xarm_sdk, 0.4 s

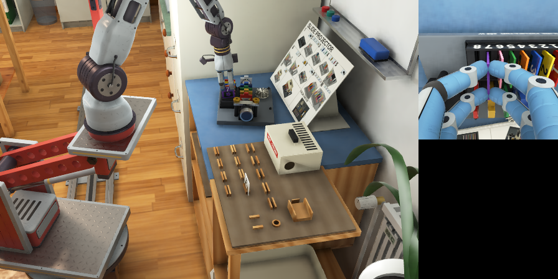R 640 323 103, 13 5 -99, -13 99 3, 0, tips 19 -7 146, 18 8 146, -18 7 147, -18 -7 147. Base. Camera 821 -1081 924, -14 78 -61, 99 17 -1
arm.set_servo_cartesian([639.7, 323.1, 103.5, 178.4, 7.7, -172.6])
arm.set_gripper_position(0)
arm.move_thumb(18.7, -7.0, 146.1)
arm.move_index(18.4, 7.8, 146.1)
arm.move_middle(-18.4, 7.2, 147.0)
arm.move_ring(-18.4, -7.3, 146.8)
base.move(0.0, 0.0, 0.0)

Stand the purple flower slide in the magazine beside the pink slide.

arm.set_servo_cartesian([640.8, 323.3, 101.1, 178.2, 4.6, -172.6])
arm.move_thumb(18.7, -1.5, 143.5)
arm.move_index(18.4, 0.7, 143.1)
arm.move_middle(-18.4, -2.9, 142.2)
arm.move_ring(-18.4, 2.6, 143.0)
